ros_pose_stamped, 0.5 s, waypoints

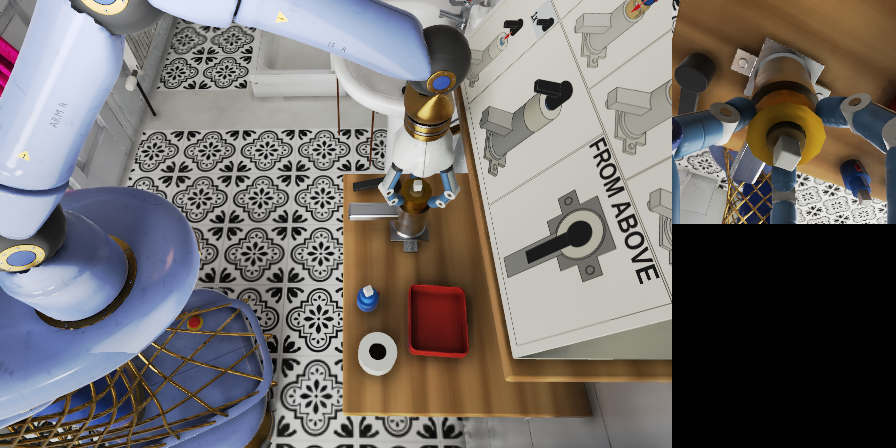R 595 -86 910, 4 -2 -100, -47 -88 0, 44, tips 0 -29 146, 26 16 146, -26 15 146. Camera 335 -405 1486, 18 47 -86, 92 -39 -3
pose: {position: {x: 0.5948, y: -0.0864, z: 0.9105}, orientation: {x: 0.970, y: -0.243, z: 0.020, w: 0.007}}
gripper: {position: 0.0444}
thumb: {thumb_x: 0.0000, thumb_y: -0.0292, thumb_z: 0.1458}
index: {index_x: 0.0262, index_y: 0.0164, index_z: 0.1461}
middle: {middle_x: -0.0264, middle_y: 0.0152, middle_z: 0.1459}

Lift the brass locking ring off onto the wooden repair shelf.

pose: {position: {x: 0.5949, y: -0.0865, z: 0.9113}, orientation: {x: 0.954, y: 0.300, z: 0.013, w: 0.015}}
gripper: {position: 0.0295}
thumb: {thumb_x: 0.0000, thumb_y: -0.0149, thumb_z: 0.1409}
index: {index_x: 0.0084, index_y: 0.0046, index_z: 0.1384}
middle: {middle_x: -0.0077, middle_y: 0.0049, middle_z: 0.1382}
